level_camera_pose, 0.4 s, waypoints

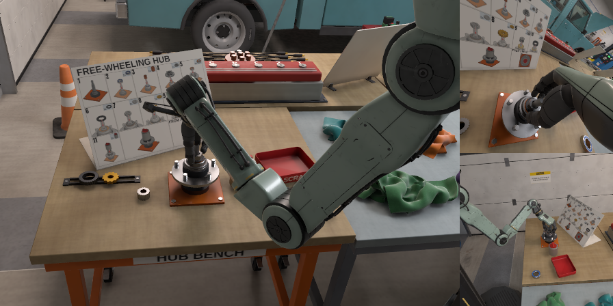R -48 648 955, -1 100 0, 32 0 95, 40, tips 20 27 149, 31 85 150, 8 86 150, -13 48 80. Camera 774, 4 56 83, 100 -7 0
R488662489499600500532500595040t500500500i500500500m500500500r500500500

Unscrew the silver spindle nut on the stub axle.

R488662489500600500554500584026t499508500i500491500m500494500r500500499
